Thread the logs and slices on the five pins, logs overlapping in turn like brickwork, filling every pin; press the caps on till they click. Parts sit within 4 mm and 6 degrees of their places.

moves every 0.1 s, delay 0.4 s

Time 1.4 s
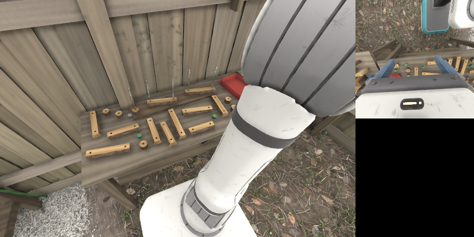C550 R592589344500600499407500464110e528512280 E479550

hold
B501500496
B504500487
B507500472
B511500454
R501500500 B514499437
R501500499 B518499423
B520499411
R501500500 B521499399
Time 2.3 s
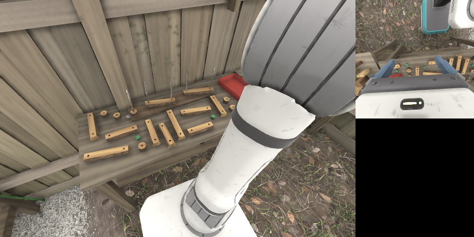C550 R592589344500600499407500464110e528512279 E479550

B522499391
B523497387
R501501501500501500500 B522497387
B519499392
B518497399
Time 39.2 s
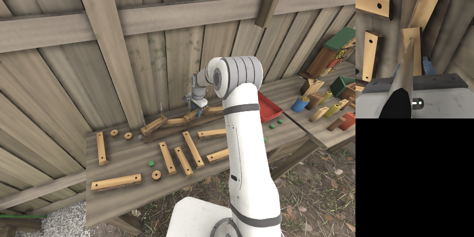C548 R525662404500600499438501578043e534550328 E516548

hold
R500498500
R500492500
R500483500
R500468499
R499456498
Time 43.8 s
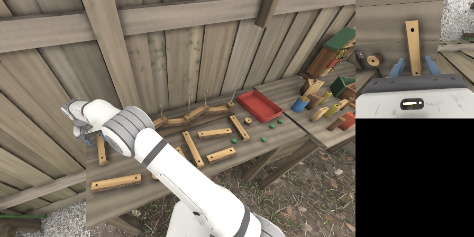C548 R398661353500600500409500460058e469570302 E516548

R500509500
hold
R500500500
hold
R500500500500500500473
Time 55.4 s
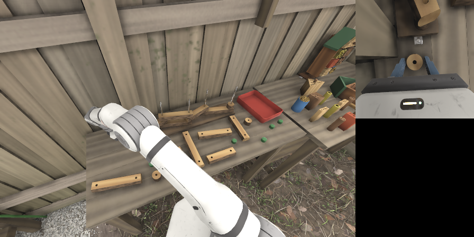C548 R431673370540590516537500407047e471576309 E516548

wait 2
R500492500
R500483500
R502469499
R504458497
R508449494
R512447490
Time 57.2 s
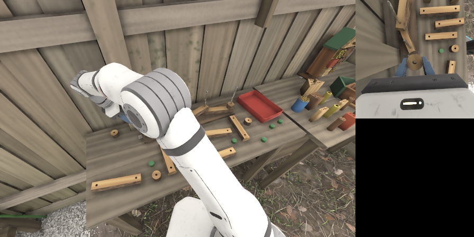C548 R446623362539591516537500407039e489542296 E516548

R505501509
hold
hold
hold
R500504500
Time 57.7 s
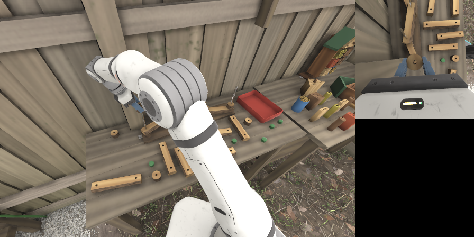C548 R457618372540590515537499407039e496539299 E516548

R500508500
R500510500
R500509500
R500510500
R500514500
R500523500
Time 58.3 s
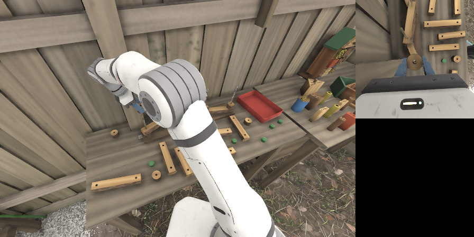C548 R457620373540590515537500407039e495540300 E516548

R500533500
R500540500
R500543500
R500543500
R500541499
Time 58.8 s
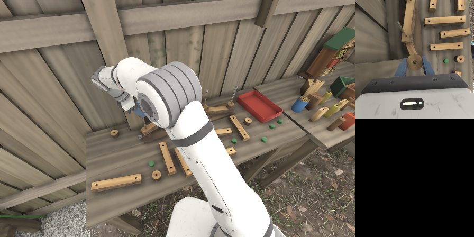C548 R457629373540590515537500407039e494542301 E516548

R500531499
R499519500
R500509500
hold
hold
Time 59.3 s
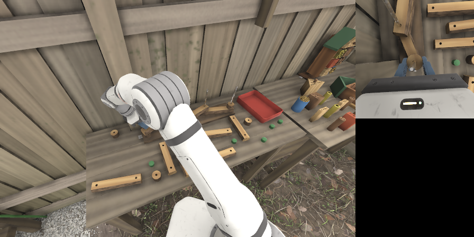C548 R457651372540590515537499407039e489549306 E516548

R500499500
hold
hold
R500500500500500500519
hold
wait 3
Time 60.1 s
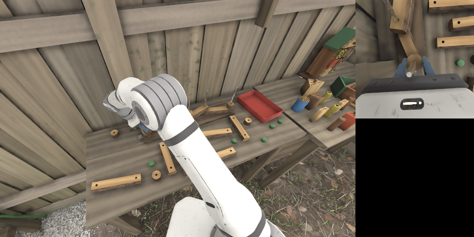C548 R457654373540590516537500407039e488551307 E516548

hold
R500495500
R500489499
R500476499
R500462500
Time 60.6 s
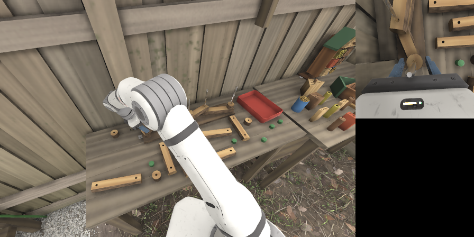C548 R457654373540590516537500407058e488551307 E516548

R500452499
R499447497
R497451490
R493460481
R489477469
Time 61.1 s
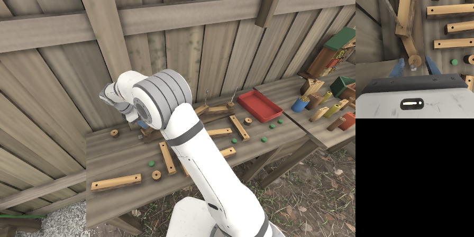C548 R457642373540590516537500407058e490547305 E516548

R486495459
R484511454
R483522453499501502500
R483529454497503506500
R482532455496505510500
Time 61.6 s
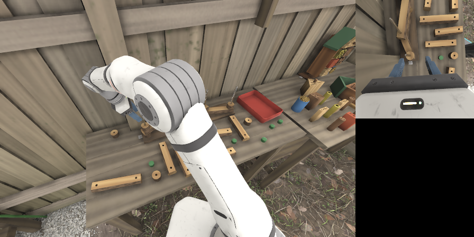C548 R453623363540590516537500407058e494538296 E516548

R482532455495506513500
R481532454495507514500
R481532455495507515500
R481532455496506515500
R481531457496506515500
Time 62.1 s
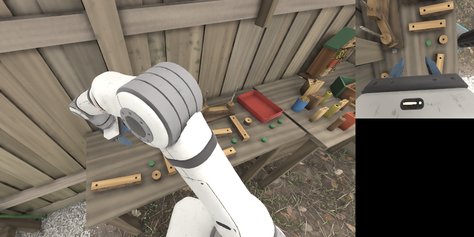C548 R444636339531594511533500406058e492535287 E516548

R482529459497506513500
R486524466498504509500
R491517476499502505500
R495509486
R498504495499500501500
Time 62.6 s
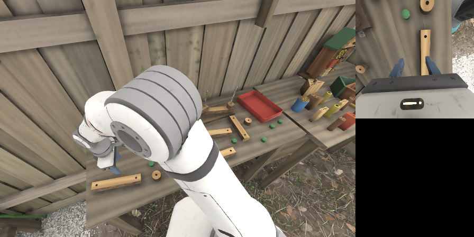C548 R435653316507600502521500402058e491533281 E516548

hold
hold
R500499500
hold
hold
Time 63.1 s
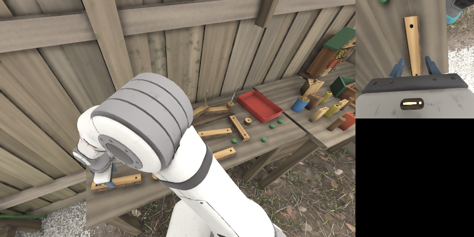C548 R431659307501600500519500402058e488533278 E516548

hold
R500499500
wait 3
R500507500
R500515500
R500527500
R500533500
R500529500
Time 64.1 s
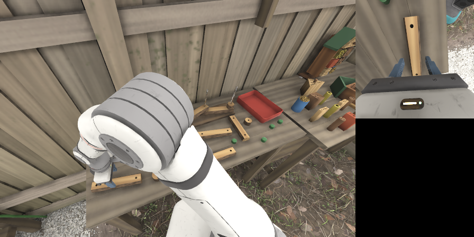C548 R431659307500600500519500402058e489533278 E516548

R500520500
R500509500
R500503500
hold
hold
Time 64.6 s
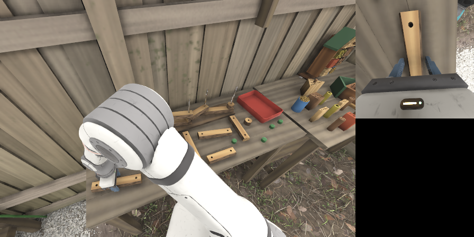C548 R431673307501600500519500402058e482540281 E516548

R500500500500500500474
hold
hold
hold
hold
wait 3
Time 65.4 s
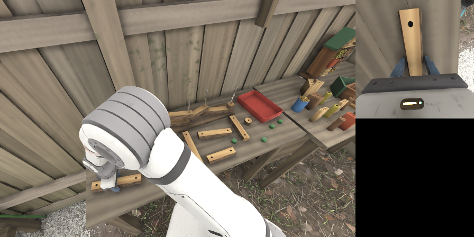C548 R431674307501600500519500402049e481541282 E516548

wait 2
R500492500
R500482500
R502467501
R505456503
R514453510
R525456517
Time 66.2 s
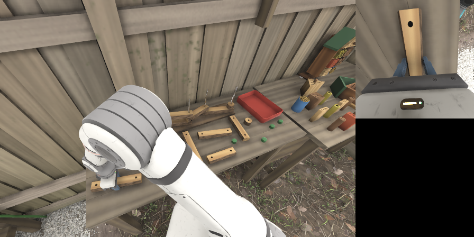C548 R431672307500600500519500402043e481541281 E516548

R535464524
R540472528
R543479530
R545483532
R546486532
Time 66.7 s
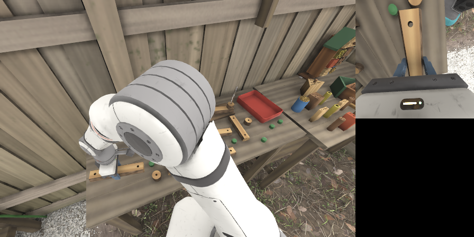C548 R438651312500600500519500402043e495530278 E516548

R546487533501501499500
R546488533
R546488533
R546488532
R546488533500501500500
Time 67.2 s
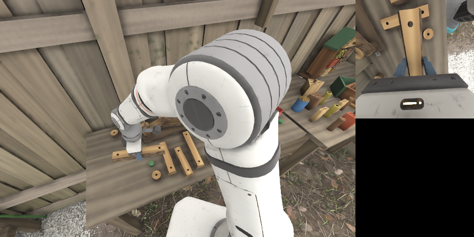C548 R461641328500600499519499402043e511522279 E516548

R546488533
R546488533
R546488533
R546488533500501499500
R546488533
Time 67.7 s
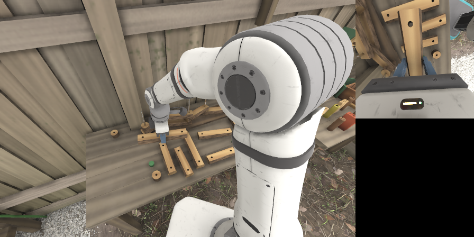C548 R485635345500600500517500402043e523520282 E516548

R546488533
R546488533
R546488533501501500500
R546488533
R546488533
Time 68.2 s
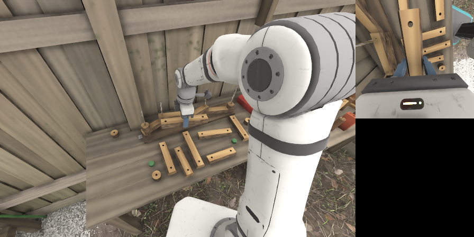C548 R508629361500600499516499401043e531520286 E516548

R545488534500501499500
R544489535
R542490537
R540492540
R536494543
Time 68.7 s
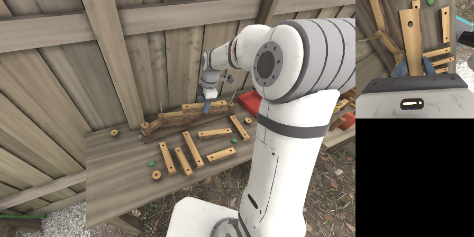C548 R532623378500600500515500401043e539522294 E516548

R532496546
R526498548
R519500546
R512501536501501500500
R506501523
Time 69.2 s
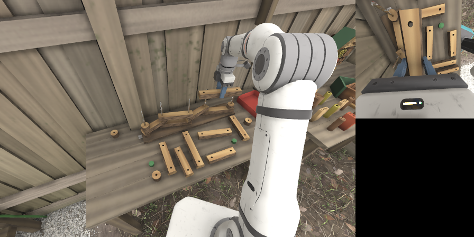C548 R553619399500600499515499401043e547531309 E516548

R502499511
hold
hold
hold
R500504499
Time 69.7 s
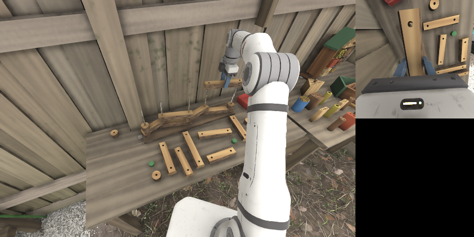C548 R560619417500600499514499401043e551547325 E516548

R500509500
R500511500
R500509500
R500509500
R500512500
R500522500
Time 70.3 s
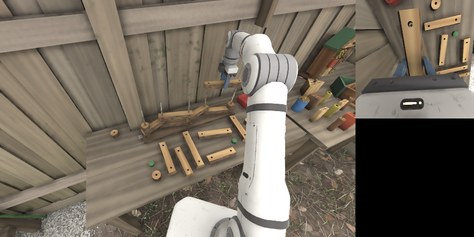C548 R560621418500600500514500401043e551548327 E516548

R500532499
R500539499
R500543500
R500543500
R500541500
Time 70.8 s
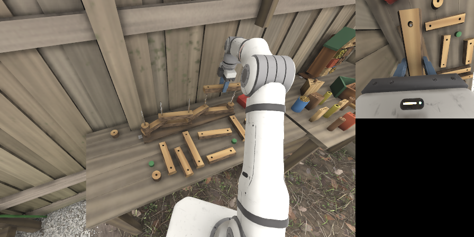C548 R560628418500600500514500401043e551549328 E516548

R500531499
R500520499
R500508500
hold
hold
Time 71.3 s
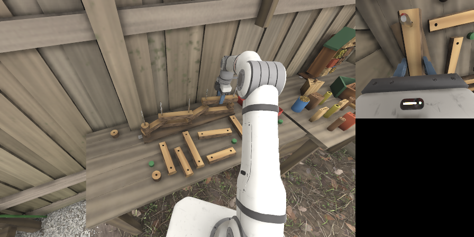C548 R560650418500600500514500401043e552556332 E516548

hold
R500499499500500500515
hold
hold
hold
R500497500
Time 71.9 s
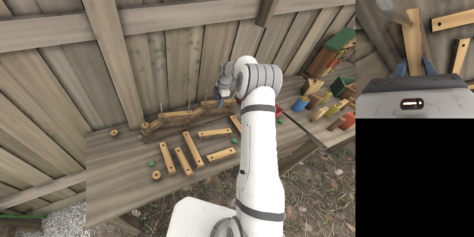C548 R560655418500600500514500401043e552558334 E516548

R500490500
R502482498500500499500
R506476493
R514476485500501495500
R524482477501503489500
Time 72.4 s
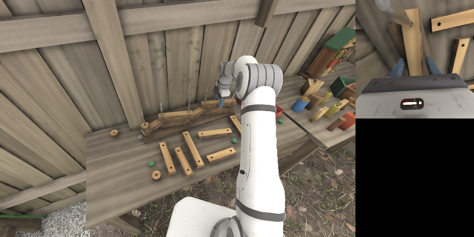C548 R560655418500600500514500401058e552557334 E516548

R531490472502504485500
R535497471502504483500
R538503473501504482500
R539508478501505482500
R541513483501504484500
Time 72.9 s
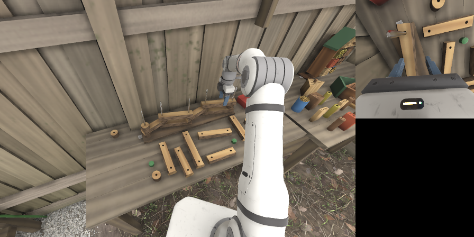C548 R566645413508600500512499401058e552549328 E516548

R545518487500503489500
R546522491500502493500
R543524494
R534520497
R524514499
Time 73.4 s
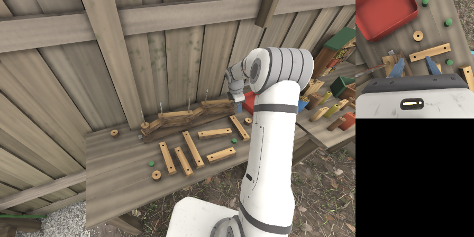C548 R586647400537593502505500400058e553542321 E516548

R513508500
hold
hold
R500499500
hold
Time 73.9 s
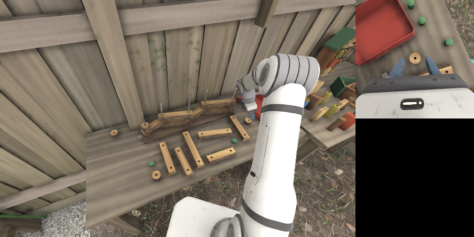C548 R605657397542591501503500400058e562548325 E516548

R500503500500500500496
R500510500
R500520500
R500531500
R499532500
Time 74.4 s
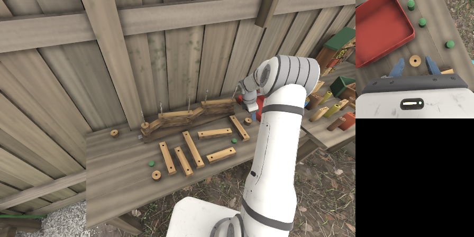C548 R606658397543591501503500400058e563549325 E516548

R499525499
R500514500
R500506499
hold
hold
